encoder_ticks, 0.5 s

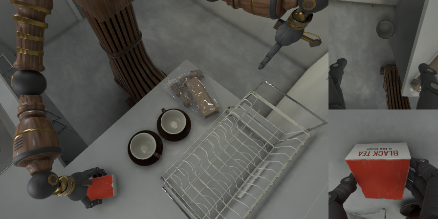R joints 20 48 60 -121 79 10, 551 -607 32, 25 17 -95, -82 55 -12, 78, tips 0 -52 145, 23 45 147, 0 44 146, -23 44 147. L joints 53 0 61 0 -114 90, 699 236 184, 0 0 -100, 0 -100 0, 126, tips 0 75 145, 23 -103 129, 0 -73 147, -23 -103 129. Torso joints 777. Camera 755 -364 781, -31 21 -93, 70 71 -7
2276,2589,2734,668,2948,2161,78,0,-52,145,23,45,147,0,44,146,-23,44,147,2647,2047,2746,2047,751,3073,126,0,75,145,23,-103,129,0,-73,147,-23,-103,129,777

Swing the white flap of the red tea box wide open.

2282,2616,2806,696,2996,2201,61,0,-40,145,23,37,147,0,36,146,-23,37,147,2592,2037,2848,2099,763,2978,104,0,64,144,23,-102,130,0,-58,147,-23,-102,130,777
